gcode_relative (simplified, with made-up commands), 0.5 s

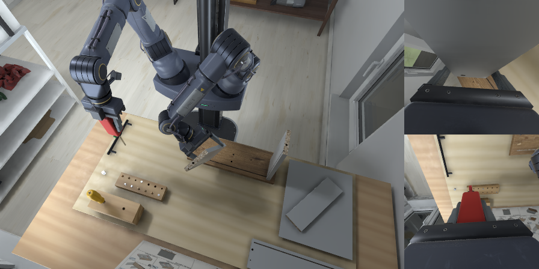R 547 -143 332, 13 -1 -99, -2 100 -1, 42. L 456 173 146, -5 68 -73, 62 -56 -55, 100. Base. Camera 856 279 988, -48 -17 -86, -30 95 -2

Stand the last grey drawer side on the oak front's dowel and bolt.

T1 G91 G1 X0.0 Y0.0 Z0.0 A0.0 B0.0 C0.0 S31.9
T2 G91 G1 X-24.1 Y-39.9 Z6.2 A-0.7 B-14.6 C14.1 S89.8
